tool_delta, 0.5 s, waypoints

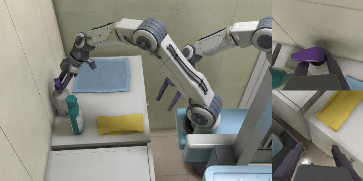R 117 949 793, -40 86 -31, -61 0 79, 61. L -325 889 830, -54 81 -21, -37 0 93, 34. Camera 1049, 0 74 67, 100 0 0

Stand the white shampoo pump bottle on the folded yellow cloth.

R500500500500500499500 L503500497501501500488
